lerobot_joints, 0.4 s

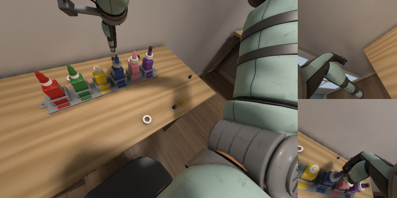R joints 144 67 -106 114 -122 93 -113, 552 -154 194, 0 1 -100, 94 -35 -1, 11, tips 13 25 105, 18 49 105, 3 48 106. L joints 117 115 -61 120 132 -112 88, 441 388 285, 0 0 -100, -95 -30 0, 81, tips 13 10 103, 18 -89 104, 3 -90 105. Torso joints 118. Base. Camera 216 -46 405, 38 -41 -83, -53 -83 17
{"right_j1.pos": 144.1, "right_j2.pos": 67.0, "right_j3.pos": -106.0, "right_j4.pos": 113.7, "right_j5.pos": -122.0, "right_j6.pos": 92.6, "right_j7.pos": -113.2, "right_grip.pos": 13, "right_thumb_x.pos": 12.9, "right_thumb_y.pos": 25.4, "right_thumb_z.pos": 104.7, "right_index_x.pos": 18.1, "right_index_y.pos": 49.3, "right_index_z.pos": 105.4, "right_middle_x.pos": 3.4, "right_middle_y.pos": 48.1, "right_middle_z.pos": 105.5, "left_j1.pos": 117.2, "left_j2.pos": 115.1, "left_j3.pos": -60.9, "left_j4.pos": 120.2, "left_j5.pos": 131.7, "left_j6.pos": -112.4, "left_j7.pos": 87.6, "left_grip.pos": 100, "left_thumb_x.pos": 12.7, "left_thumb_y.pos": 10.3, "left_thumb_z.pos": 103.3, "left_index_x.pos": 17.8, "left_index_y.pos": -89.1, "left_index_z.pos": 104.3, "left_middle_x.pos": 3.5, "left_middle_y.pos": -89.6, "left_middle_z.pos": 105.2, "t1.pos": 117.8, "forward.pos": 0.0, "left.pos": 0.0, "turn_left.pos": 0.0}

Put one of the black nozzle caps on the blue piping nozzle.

{"right_j1.pos": 142.1, "right_j2.pos": 68.3, "right_j3.pos": -107.0, "right_j4.pos": 114.0, "right_j5.pos": -123.8, "right_j6.pos": 90.7, "right_j7.pos": -112.8, "right_grip.pos": 0, "right_thumb_x.pos": 13.1, "right_thumb_y.pos": 29.6, "right_thumb_z.pos": 103.8, "right_index_x.pos": 17.8, "right_index_y.pos": 47.0, "right_index_z.pos": 105.4, "right_middle_x.pos": 3.5, "right_middle_y.pos": 47.0, "right_middle_z.pos": 105.3, "left_j1.pos": 117.2, "left_j2.pos": 115.1, "left_j3.pos": -60.8, "left_j4.pos": 120.2, "left_j5.pos": 131.8, "left_j6.pos": -112.5, "left_j7.pos": 87.6, "left_grip.pos": 100, "left_thumb_x.pos": 12.7, "left_thumb_y.pos": 10.3, "left_thumb_z.pos": 103.3, "left_index_x.pos": 17.8, "left_index_y.pos": -89.1, "left_index_z.pos": 104.2, "left_middle_x.pos": 3.5, "left_middle_y.pos": -89.6, "left_middle_z.pos": 105.2, "t1.pos": 117.7, "forward.pos": 0.0, "left.pos": -0.1, "turn_left.pos": 0.0}
